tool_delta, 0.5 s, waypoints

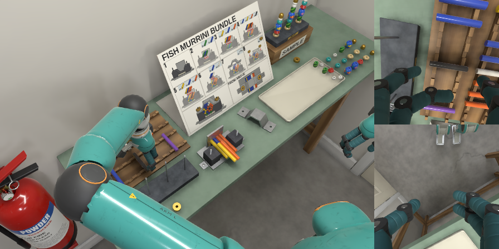R 470 767 449, 0 100 0, -99 0 -11, 50, tips 0 -34 146, 12 33 147, -12 33 147. L -128 856 472, 1 100 -1, -72 2 70, 63, tips 0 72 146, 12 -31 146, -12 15 123. Base. Camera 933, 0 82 57, 100 0 0

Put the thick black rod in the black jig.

R500500500500500500501t500500500i500500500m500500500 L500501546499500500501t500501500i500500500m500500500 B500500500
